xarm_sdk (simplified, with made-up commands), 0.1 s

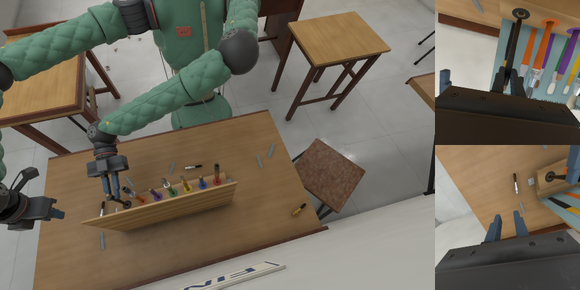R 830 -558 191, 0 0 -100, 11 99 0, 26. L 802 -405 155, 95 0 -30, 0 100 0, 14. Base. Camera 1032 -122 807, -44 11 -89, 25 97 0
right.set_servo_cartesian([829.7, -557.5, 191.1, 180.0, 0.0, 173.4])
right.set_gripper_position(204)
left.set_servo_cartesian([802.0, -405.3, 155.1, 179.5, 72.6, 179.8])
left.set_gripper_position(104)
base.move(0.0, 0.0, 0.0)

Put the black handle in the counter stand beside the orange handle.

right.set_servo_cartesian([829.9, -557.5, 191.0, 180.0, 0.0, 173.4])
left.set_servo_cartesian([802.6, -404.8, 151.2, 179.5, 72.6, 179.8])
left.set_gripper_position(3)
